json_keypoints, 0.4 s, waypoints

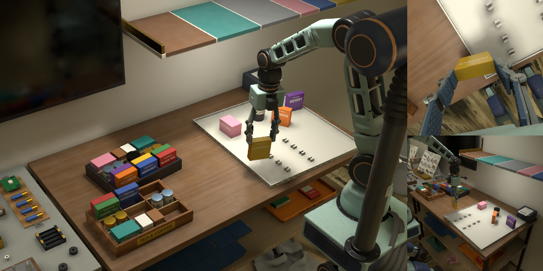R 438 24 153, 1 3 -100, -31 -95 -3, 70. Base. Camera -628 1072 1163, 66 -50 -56, -59 -81 3
{"arm": {"points": [437.0, 19.7, 273.1, 451.7, 66.3, 154.7, 423.8, -19.1, 151.7]}, "base": [0.0, 0.0, 0.000]}

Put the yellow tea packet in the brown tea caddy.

{"arm": {"points": [459.3, 166.9, 281.0, 468.3, 215.9, 163.6, 450.7, 131.5, 158.8]}}
